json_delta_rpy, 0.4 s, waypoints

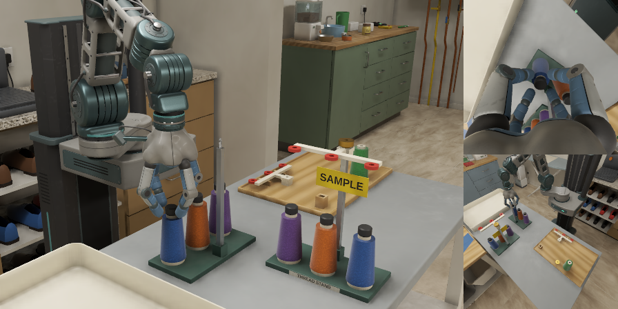R 456 -269 946, 0 0 -100, 21 98 0, 41, tips 0 -30 158, 30 0 157, 0 30 158, -30 0 158. Base. Camera 1131 -1015 1398, -55 77 -33, 81 58 1

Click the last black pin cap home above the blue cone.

{"arm": {"position": {"x": 0.0, "y": 0.9, "z": -3.7}, "thumb": {"thumb_x": 0.0, "thumb_y": 0.1, "thumb_z": 0.0}, "index": {"index_x": -0.1, "index_y": 0.0, "index_z": -0.1}, "middle": {"middle_x": 0.0, "middle_y": -0.1, "middle_z": 0.0}, "ring": {"ring_x": -0.2, "ring_y": 0.0, "ring_z": -0.6}}}
